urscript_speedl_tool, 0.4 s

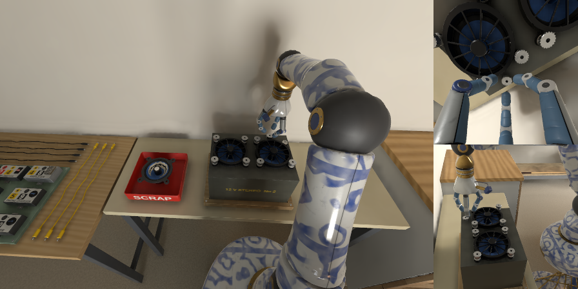R 208 479 528, 0 100 0, -38 0 92, 33, tips 0 -25 146, 21 11 146, -21 13 146. Base. Camera 711, 0 73 69, 100 0 0

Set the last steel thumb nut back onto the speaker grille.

speedl(in_tool([-0.021, 0.017, 0.009, -0.01, 0.01, -1.25]), a=5)
rq_move(196)
set_thumb([0.000, 0.000, 0.000])
set_index([0.000, 0.000, 0.000])
set_middle([0.000, 0.000, 0.000])
set_base([0.000, 0.000, 0.000])
